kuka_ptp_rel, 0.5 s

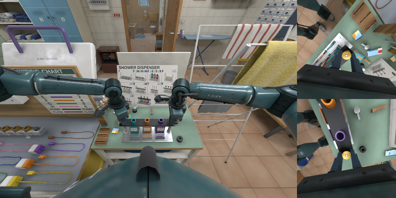R joints 81 38 -93 110 -99 84 166, 410 -122 127, 0 0 -100, 100 -6 0, 25. L joints 96 37 -111 110 89 -72 -166, 411 135 128, 0 1 -100, 86 52 0, 27. Torso joints 453. Base. Head 0 44. Camera 111 0 566, 72 0 -69, 0 -100 0

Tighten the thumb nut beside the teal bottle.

R: PTP_REL {A1 0.00, A2 -0.04, A3 0.04, A4 -0.02, A5 -0.02, A6 0.03, A7 0.45}
R: GRIP(34.9)
L: PTP_REL {A1 0.03, A2 -0.13, A3 -0.01, A4 0.07, A5 -0.07, A6 -0.23, A7 -0.47}
L: GRIP(41.7)
